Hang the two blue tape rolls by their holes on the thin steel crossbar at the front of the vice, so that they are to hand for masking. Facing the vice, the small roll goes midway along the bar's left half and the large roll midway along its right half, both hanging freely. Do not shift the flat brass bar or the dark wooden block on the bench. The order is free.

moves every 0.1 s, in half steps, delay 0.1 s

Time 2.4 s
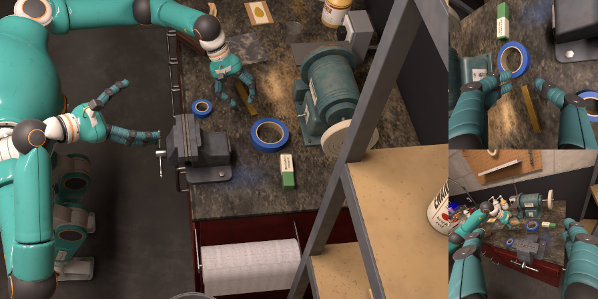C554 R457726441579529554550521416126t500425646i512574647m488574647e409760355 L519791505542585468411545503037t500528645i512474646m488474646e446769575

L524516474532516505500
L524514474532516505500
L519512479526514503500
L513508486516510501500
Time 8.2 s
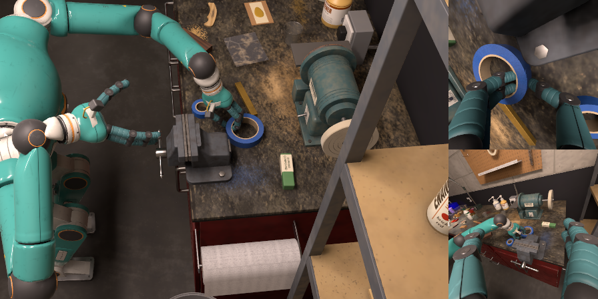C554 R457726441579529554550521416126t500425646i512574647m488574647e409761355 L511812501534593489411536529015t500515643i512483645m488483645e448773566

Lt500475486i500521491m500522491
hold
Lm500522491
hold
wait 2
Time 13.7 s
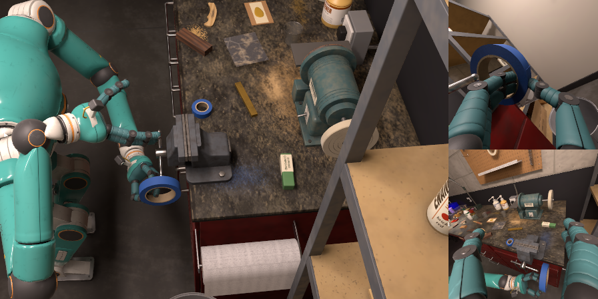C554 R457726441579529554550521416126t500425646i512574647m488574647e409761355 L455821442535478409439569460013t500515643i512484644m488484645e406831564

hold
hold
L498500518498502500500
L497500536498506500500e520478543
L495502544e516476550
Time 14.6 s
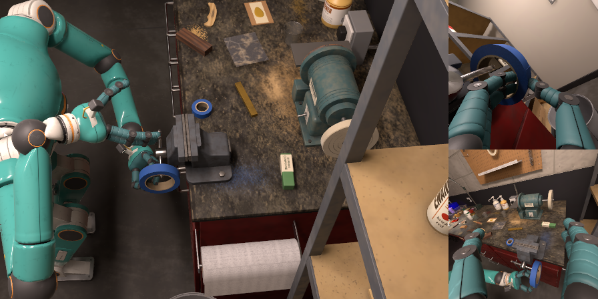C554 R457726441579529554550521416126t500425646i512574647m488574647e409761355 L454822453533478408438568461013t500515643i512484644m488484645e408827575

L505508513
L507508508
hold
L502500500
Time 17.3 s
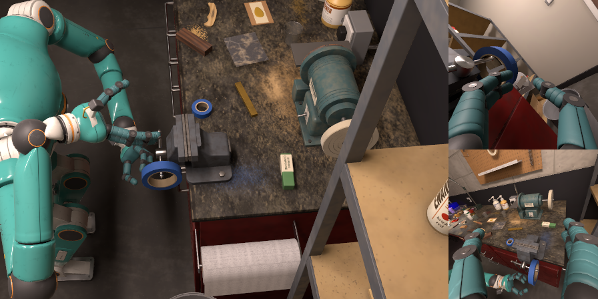C554 R457726441579529554550521416126t500425646i512574647m488574647e409761355 L446830464532477408438568461033t500526645i512475647m488476646e400826586

L500500500
L501498504500500502500t500505500i500495500m500495500
L502496527504496509500t500513500i500487500m500487500
L507492555511492517500t500520500i500479500m500479500
L514484579514492523500t500519500i500480500m500480500
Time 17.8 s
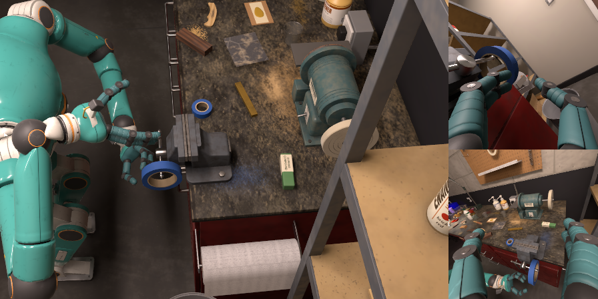C554 R457726441579529554550521416126t500425646i512574647m488574647e409761355 L446830467534479408436567461043t500531645i512471647m488471646e399825588

L520476592517494528500t500513500
L523468593518496530500
L527458587520498531500
L531450578520500531500
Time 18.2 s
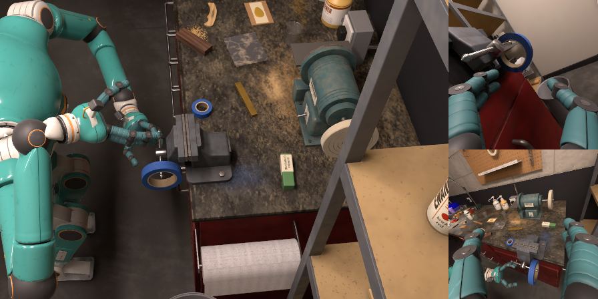C554 R457726441579529554550521416126t500425646i512574647m488574647e409761355 L450825485541498409426558466081t500549646i512452647m488452646e393815605

L537446569520500531500
L541444560520498531500
L543444548522496529500
L543446538523492527500
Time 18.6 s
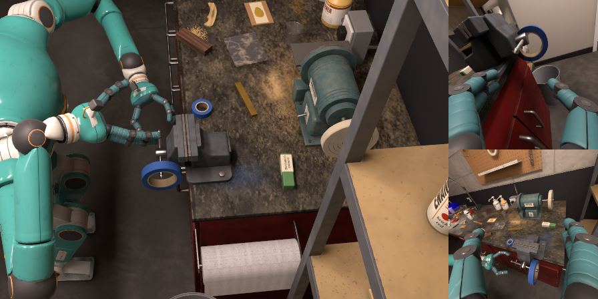C554 R457726441579529554550521416126t500425646i512574647m488574647e409761355 L458814501539522411414543473082t500550646i512451647m488451646e398793618

L543450529523488525500
L541460521521484525500
L539466516522480523500
L534472511522478523500
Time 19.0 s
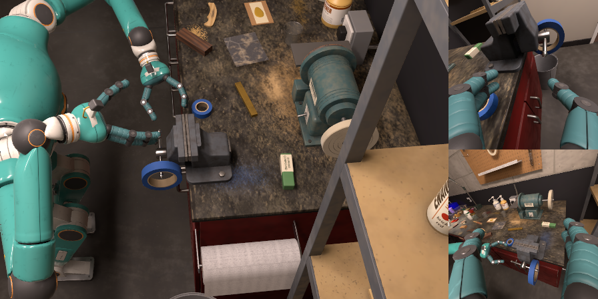C554 R457726441579529554550521416126t500425646i512574647m488574647e409761355 L467804508540544420409530471082t500550646i512451647m488451646e406778619

L533476509522478521500
L533482507520476521500
L531486507520476521500
L527488508520476523500
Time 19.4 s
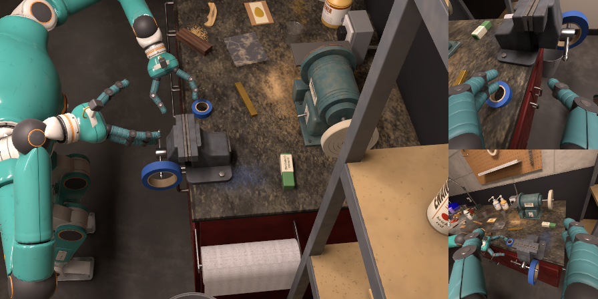C554 R457726441579529554550521416126t500425646i512574647m488574647e409760355 L474799510543562435411521460082t500550646i512451647m488451646e416774614

L527490510518476522500
L527492510517478524500
L527494510517478524500
L524494511517478524500
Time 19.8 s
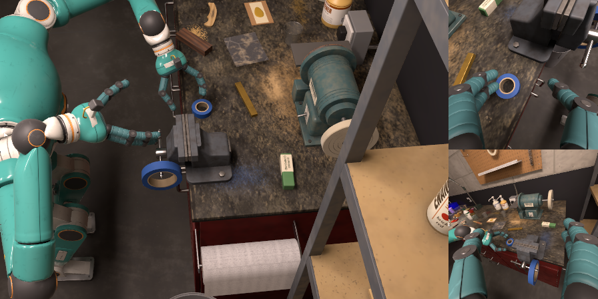C554 R457726441579529554550521416126t500425646i512574647m488574647e409760355 L480798513541577452416512447082t500550646i512451647m488451646e425768607

L524496513517480526500
L525494516517480526500
L521496515517482524500
L516496512512488519500
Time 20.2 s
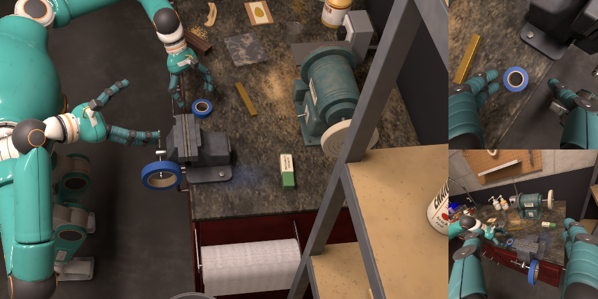C554 R457726441579529554550521416126t500425646i512574647m488574647e409760355 L485797516531590468424504435082t500550646i512451647m488451646e434763599

L509498506508494512500
L505500505505496507500
L504500503
hold
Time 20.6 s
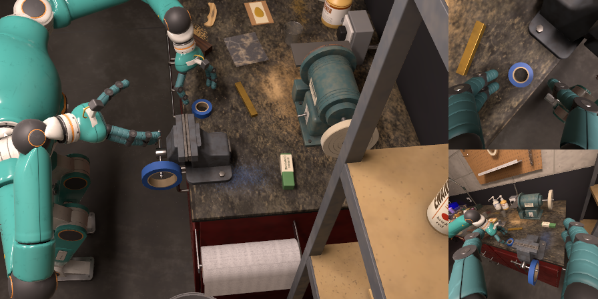C554 R457726441579529554550521416126t500425646i512574647m488574647e409761355 L487796518523594476428500431082t500550646i512451647m488451646e437760594

L500500500500500500500
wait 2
L506524499
L513548497
L513558499
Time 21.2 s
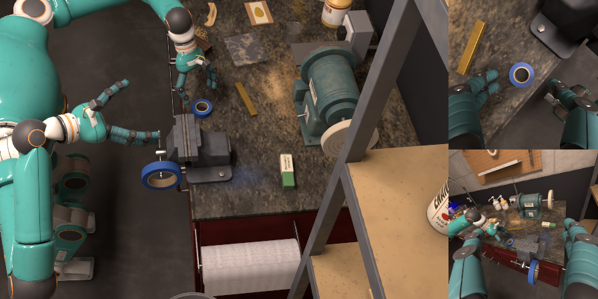C554 R457726441579529554550521416126t500425646i512574647m488574647e409761355 L488798518523594477428500431082t500550646i512451647m488451646e437761594

L508552500
L502544498
L500534498
L500522500
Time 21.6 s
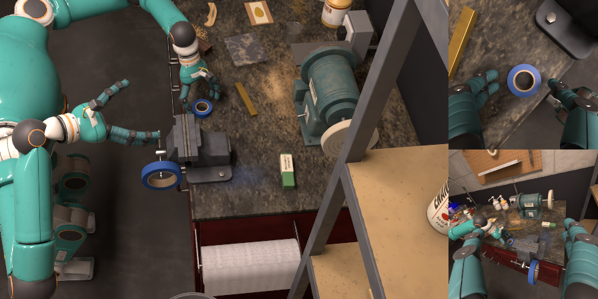C554 R457726441579529554550521416126t500425646i512574647m488574647e409761355 L490809518523595477428500431082t500550646i512451647m488451646e437767593

L500510500
hold
hold
hold
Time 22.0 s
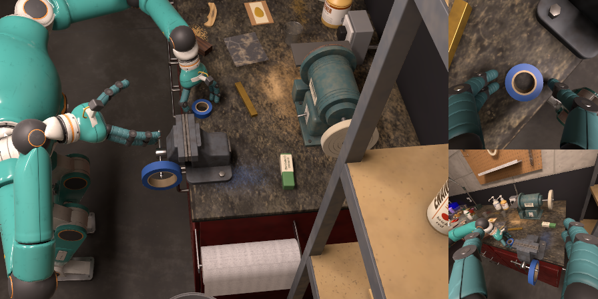C554 R457726441579529554550521416126t500425646i512574647m488574647e409761355 L490812518523595477428500431082t500550646i512451647m488451646e437769594

Lt500490500i500508500m500509500
Lt500487500i500512500m500513500
Li500512500m500512500
Lt500491500i500512500m500512500
Lt500497500i500503500m500502500
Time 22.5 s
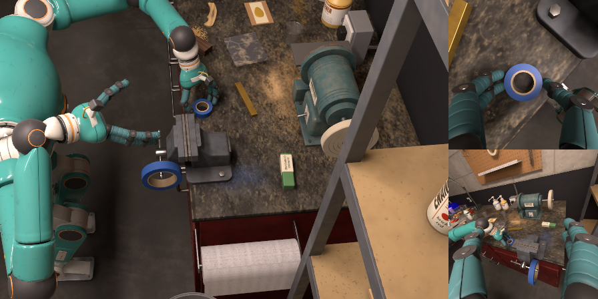C554 R457726441579529554550521416126t500425646i512574647m488574647e409761355 L490812518523595477428500431059t500538646i512462647m488463646e437769594

Lt500491498i500506499m500507499
Lt500477494i500515497m500516497
Lt500466488i500525493m500527493
Lm500527493
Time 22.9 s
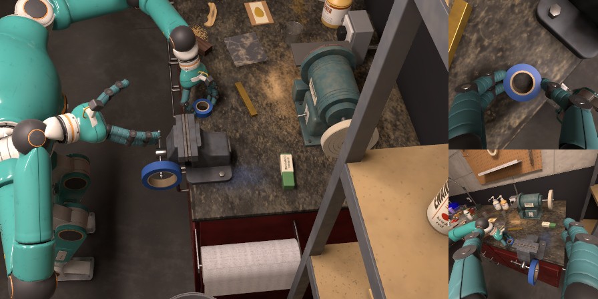C554 R457726441579529554550521416126t500425646i512574647m488574647e409761355 L490812518523595477428500431053t500535645i512465646m488464646e437769594

Lt500466488i500528493m500530492
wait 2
L500494500498498502500
L500488500494498501500
L500482502490500500500
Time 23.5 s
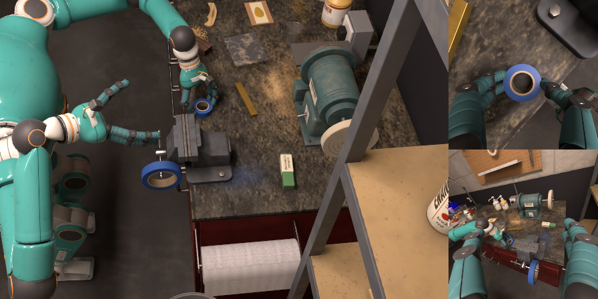C554 R457726441579529554550521416126t500425646i512574647m488574647e409761355 L490812518523594476428499430052t500534645i512466646m488465646e437768594

L498478502486500499500
L496470499478498499500
L494464499469498500500
L492466498463498500500
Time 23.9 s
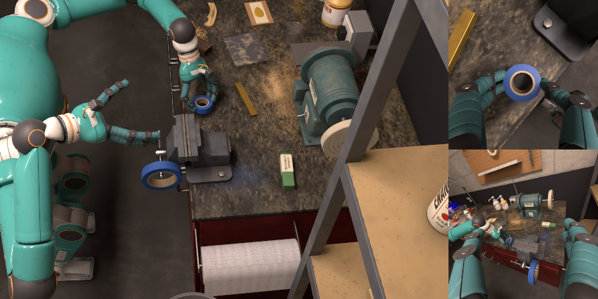C554 R457726441579529554550521416126t500425646i512574647m488574647e409761355 L489807517523591466429492430052t500534645i512466646m488465646e434769597

L489470496461496500500
L485474495461496500500
L483480492461498500500
L482484490461498500500e461526531
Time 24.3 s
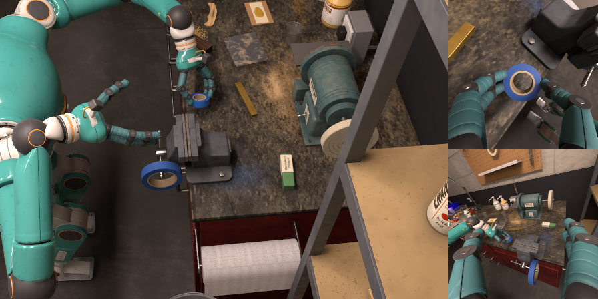C554 R457726441579529554550521416126t500425646i512574647m488574647e409761355 L487800516524578443431473433052t500534645i512466646m488465646e426773605

L478486489461496502500
L474486488461496500500
L470490486461496500500
L467494483461496500500
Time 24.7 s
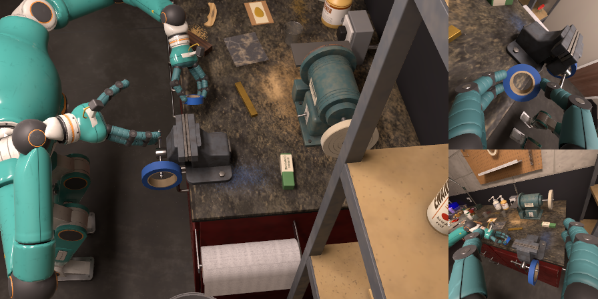C554 R457726441579529554550521416126t500425646i512574647m488574647e409761355 L482796513526559423432454442052t500534645i512466646m488465646e418779611

L465496482462496498500
L461500480462496498500
L459506479460498498500
L460514477460498498500
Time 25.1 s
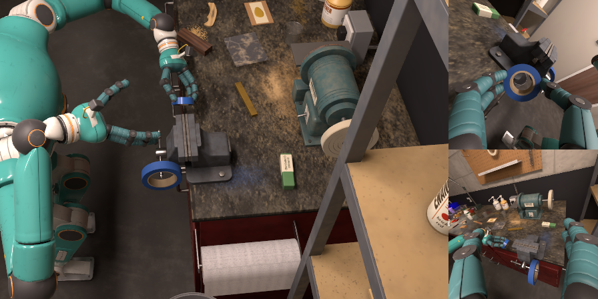C554 R457726441579529554550521416126t500425646i512574647m488574647e409761355 L475795509529535411434440455052t500534645i512466646m488465646e408790614

L462518478462496498500
L462524478462496498500
L462530478462496498500
L464536476462496498500
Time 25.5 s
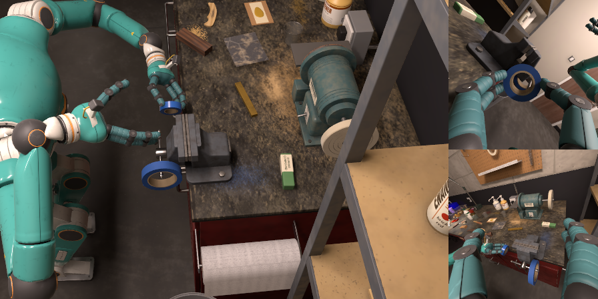C554 R457726441579529554550521416126t500425646i512574647m488574647e409761355 L466798504532507406434431472052t500534645i512466646m488465646e395808610

L468536477464496498500
L475530483471496500500
L484520488482498498500
L491512494490500498500
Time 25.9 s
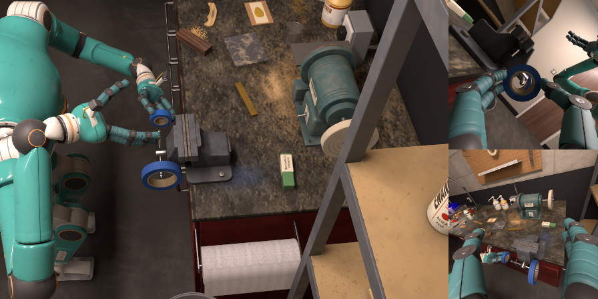C554 R457726441579529554550521416126t500425646i512574647m488574647e409761355 L459804500535483408434426489052t500534645i512466646m488465646e378829594

L496506497
hold
hold
L500504480
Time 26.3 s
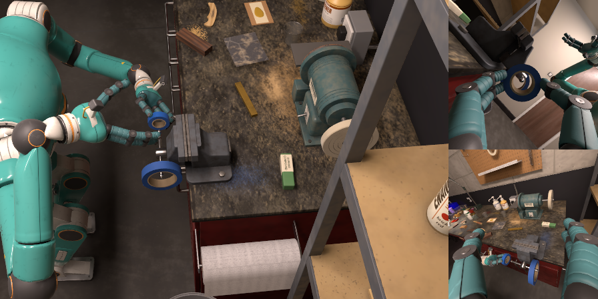C554 R457726441579529554550521416126t500425646i512574647m488574647e409761355 L458806499535478409433426492052t500534645i512466646m488465646e375832589

L502506460
L504506452
L506504454
L505504458
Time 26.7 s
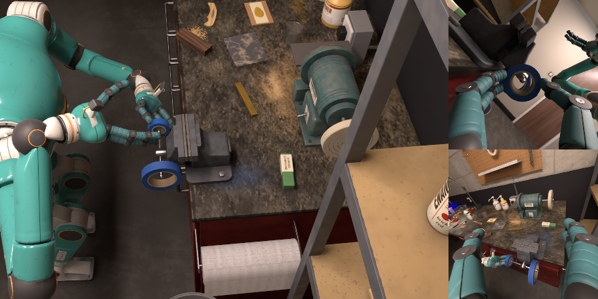C554 R457726441579529554550521416126t500425646i512574647m488574647e409761355 L459807492535479409433426492052t500534645i512466646m488465646e377833586

L504506462
L503512474500500502500
L503514486
L499512494
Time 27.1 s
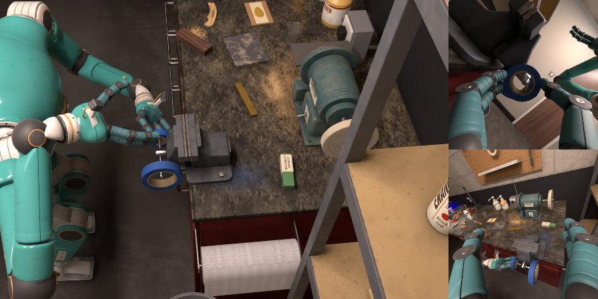C554 R457726441579529554550521416126t500425646i512574647m488574647e409761355 L460809484535479409433426492052t500534645i512466646m488465646e381835582

hold
L500504498
hold
hold
hold
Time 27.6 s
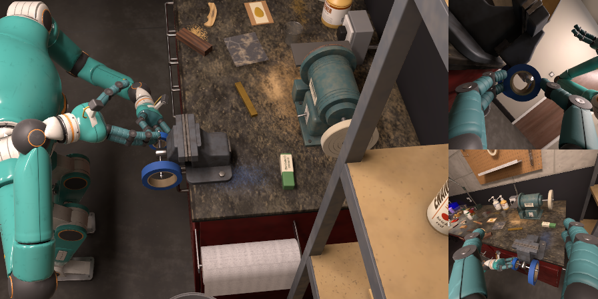C554 R457726441579529554550521416126t500425646i512574647m488574647e409761355 L460810483535478409434426492052t500534645i512466647m488465646e380835580

L500504500
Lt500477494i500518496m500520495
Lt500494499i500504499m500505499
Lt500501500i500499500m500499500
Lt500502500i500498500m500497500
Lt500502500i500497500m500496500
Lt500504500i500494500m500495500
Lt500510500i500489500m500492500
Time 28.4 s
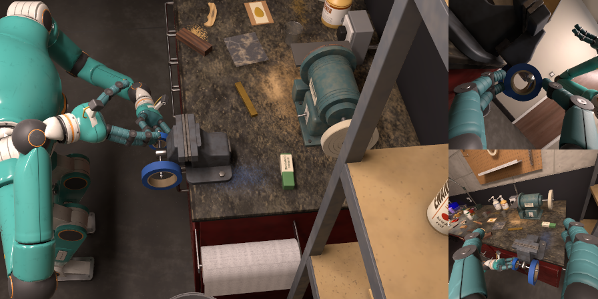C554 R457726441579529554550521416126t500425646i512574647m488574647e409761355 L460810483535479409434426492058t500538645i512464647m488462646e380835580

Lt500509500i500491500m500493500
Lt500505500i500495500
hold
L498500508
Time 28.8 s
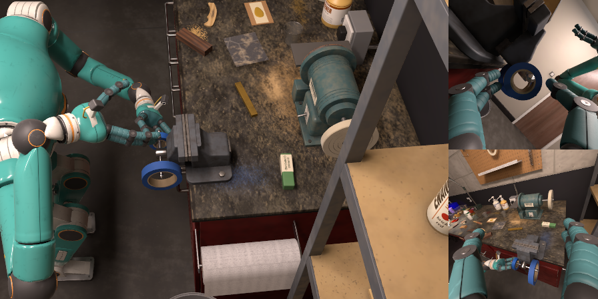C554 R457726441579529554550521416126t500425646i512574647m488574647e409761355 L460810483535479409434425492075t500547645i512454647m488455646e380835580

L496500530
L491500551
L479498569
L465492570
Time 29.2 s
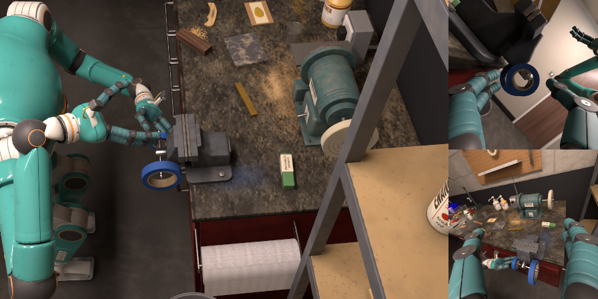C554 R457726441579529554550521416126t500425646i512574647m488574647e409761355 L459810489535479409434425492076t500547645i512454647m488454646e377835583

L442486551
L431484526e434484531
L442486512e446486521
L461490508e465492511
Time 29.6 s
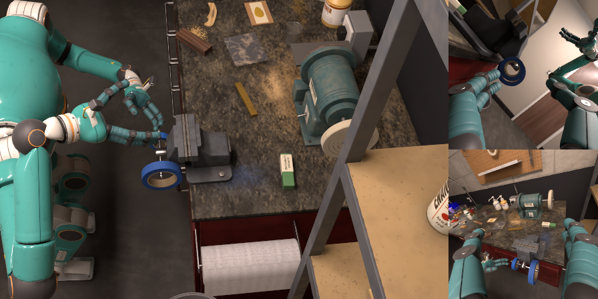C554 R457726441579529554550521416126t500425646i512574647m488574647e409761355 L448808500535479409434425492076t500547645i512454647m488454646e364831591

L481496504e483498505
Le496500501
hold
hold
